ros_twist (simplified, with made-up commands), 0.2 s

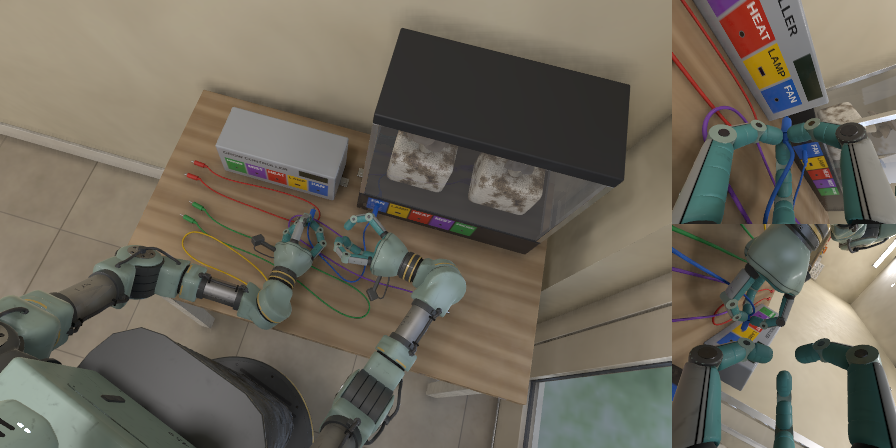R 567 -31 149, -5 98 -17, -1 17 98, 28, tips 0 -22 132, 19 11 133, -19 11 133. L 586 66 62, 97 21 -15, 12 14 98, 6, tips 0 13 133, 8 -6 133, -9 -6 134. Base. Camera 245 -186 1101, 33 17 -93, 54 -84 4

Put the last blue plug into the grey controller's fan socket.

right_twist: {linear: {x: 0.000, y: 0.000, z: 0.000}, angular: {x: 0.00, y: 0.00, z: 0.00}}
right_gripper: {position: 0.028}
right_thumb: {thumb_x: 0.000, thumb_y: 0.000, thumb_z: 0.000}
right_index: {index_x: 0.000, index_y: 0.000, index_z: 0.000}
right_middle: {middle_x: 0.000, middle_y: 0.000, middle_z: 0.000}
left_twist: {linear: {x: 0.085, y: 0.042, z: -0.044}, angular: {x: 0.16, y: 0.10, z: 0.02}}
left_gripper: {position: 0.000}
left_thumb: {thumb_x: 0.000, thumb_y: -0.006, thumb_z: -0.003}
left_index: {index_x: 0.000, index_y: 0.000, index_z: 0.000}
left_middle: {middle_x: 0.000, middle_y: 0.000, middle_z: 0.000}
cmd_vel: {linear: {x: 0.000, y: 0.000}, angular: {z: 0.00}}
